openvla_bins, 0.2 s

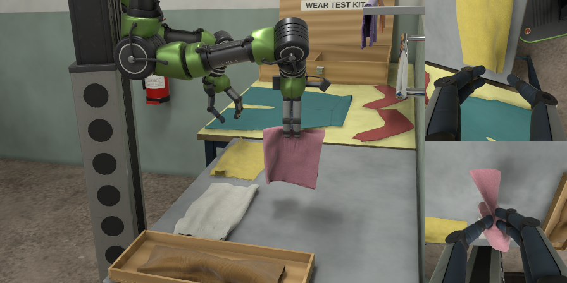R 189 -25 1238, 4 94 33, -19 34 -92, 1, tips 0 -12 145, 12 6 147, -12 6 147. L 55 -84 1717, 37 91 21, -87 26 41, 36, tips 0 27 146, 12 -26 146, -12 -26 147. Base. Camera 1405, -5 -94 -34

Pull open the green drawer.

132 119 140 127 118 124 0 128 128 128 128 128 128 128 128 128 128 128 128 128 128 128 74 128 128 128 128 128 128 128 128 128 128 128 128
